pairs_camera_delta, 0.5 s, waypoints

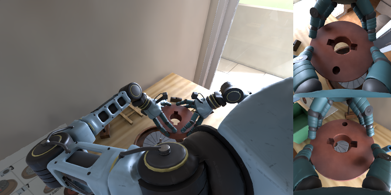R 158 92 679, -72 51 48, 1 -68 74, 112, tips 19 -75 125, 19 75 126, -19 77 124, -19 -78 124. L 98 93 678, 72 49 48, 3 67 -74, 112, tips 19 73 127, 19 -74 127, -19 -77 125, -19 76 125. Base. Camera 737, -3 -73 -68

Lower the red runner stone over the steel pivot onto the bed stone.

R: position x=-65 y=+44 z=-20 rotation rx=+0.6 ry=+9.0 rz=+9.5 index index_x=+0 index_y=+0 index_z=+0 middle middle_x=+0 middle_y=-48 middle_z=+11 ring ring_x=+0 ring_y=+47 ring_z=+11 | L: position x=-49 y=+37 z=-14 rotation rx=+0.2 ry=+9.7 rz=+8.1 thumb thumb_x=+0 thumb_y=+0 thumb_z=+0 index index_x=+0 index_y=+0 index_z=+0 middle middle_x=+0 middle_y=+48 middle_z=+11 ring ring_x=+0 ring_y=-47 ring_z=+10 | base forward=+0 left=+0 turn_left=+0.0
